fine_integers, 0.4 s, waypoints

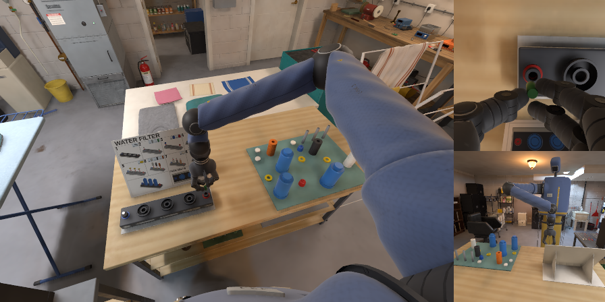R 619 6 120, 0 0 -100, -8 100 0, 2, tips 0 -12 177, 15 16 179, -15 9 177. Head -9 48. Camera 136 -17 879, 66 -11 -74, -16 -99 0
61920,604,12013,-1262,31378,13,195,0,-1187,17677,1517,1623,17867,-1517,894,17738,-1608,8349

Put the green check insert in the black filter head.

61474,759,9858,-1267,31406,535,0,0,-877,17558,1517,1082,17667,-1517,949,17736,-1596,8334
